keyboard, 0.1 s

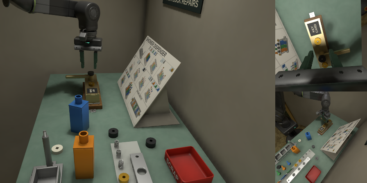R -189 336 892, -1 100 -1, -100 -1 -6, 43. Camera 498, 3 45 89, 100 -8 0

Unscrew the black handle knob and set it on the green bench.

> a1 f1 w16 e4
